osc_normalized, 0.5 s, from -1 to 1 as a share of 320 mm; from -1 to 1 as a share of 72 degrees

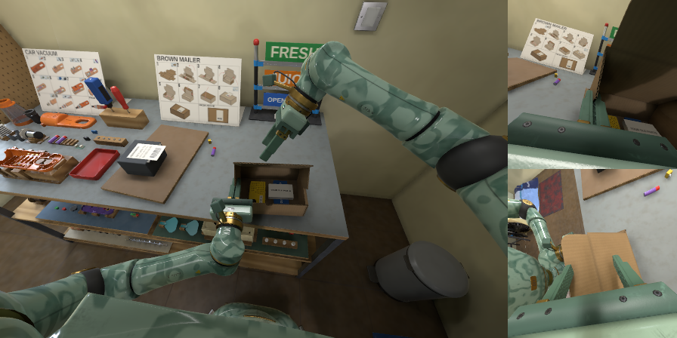R 491 26 1021, -26 49 -83, 96 2 -28, 72. L 467 109 885, 100 8 -3, 8 -100 3, 2. Base. Head 8 50. Camera 155 11 1336, 64 9 -77, 14 -99 0

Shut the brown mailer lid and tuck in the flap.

[-0.091, 0.002, -0.128, -0.001, -0.061, -0.001, -0.32, 0.000, 0.000, 0.000, 0.000, 0.000, 0.000, 1.00, 0.000, 0.000, 0.000, 0.000, 0.000]
